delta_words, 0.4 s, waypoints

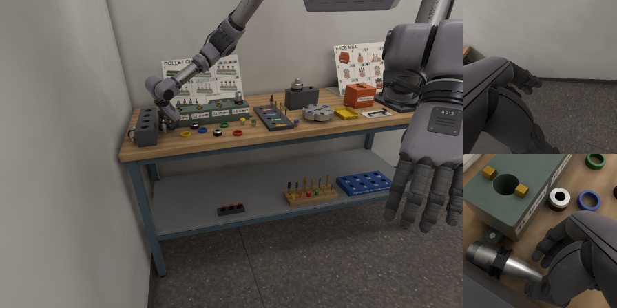R -330 495 1164, -51 84 17, 84 45 29, 27, tips 15 26 124, 22 68 125, 5 67 125, -11 40 66, -27 38 60. L 250 272 333, 0 100 0, 57 0 82, 96, tips 15 12 123, 26 -105 124, 5 -106 125, -16 -106 122, -40 -102 103. Base. Camera 1357, -2 49 87, 100 5 0

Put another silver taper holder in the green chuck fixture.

R left 3 down 15 away 1 tipaway 0t500500500i500500500m500500500r500500500l500499499 L right 0 B500500500
